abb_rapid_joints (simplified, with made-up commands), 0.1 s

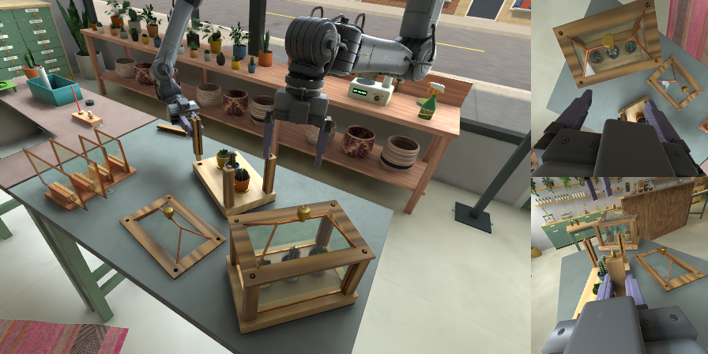R joints -8 40 -33 63 -39 50 -8, 287 -228 160, 41 89 -20, 91 -42 0, 23. L joints -2 8 -21 110 3 -98 40, 421 159 296, 15 6 -99, 35 -94 0, 94. Torso joints 772. Base. Camera 874 334 607, -70 -36 -61, -51 86 8
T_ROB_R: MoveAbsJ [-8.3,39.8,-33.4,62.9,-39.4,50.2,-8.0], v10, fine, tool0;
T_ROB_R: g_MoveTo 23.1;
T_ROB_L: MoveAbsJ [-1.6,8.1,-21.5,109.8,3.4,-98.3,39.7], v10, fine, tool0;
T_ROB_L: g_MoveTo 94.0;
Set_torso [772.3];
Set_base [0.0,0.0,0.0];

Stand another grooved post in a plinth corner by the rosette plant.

T_ROB_R: MoveAbsJ [-9.5,37.8,-31.9,61.7,-37.7,51.5,-8.1], v80, fine, tool0;
T_ROB_R: g_MoveTo 0.2;
T_ROB_L: MoveAbsJ [-1.6,8.1,-21.6,109.8,3.4,-98.3,39.8], v10, fine, tool0;
